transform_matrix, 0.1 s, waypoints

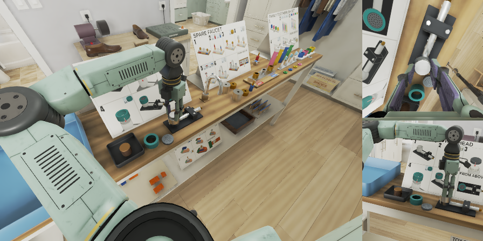R 656 -148 916, 0 0 -100, -79 -61 0, 36. Camera 231 -27 1340, 64 -23 -73, -34 -94 0
matrix: 0.610 -0.792 -0.003 0.656 -0.792 -0.610 -0.001 -0.148 -0.001 0.004 -1.000 0.916; gripper: 0.036

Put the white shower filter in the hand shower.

matrix: 0.621 -0.784 0.001 0.656 -0.784 -0.621 -0.001 -0.148 0.002 0.000 -1.000 0.916; gripper: 0.050
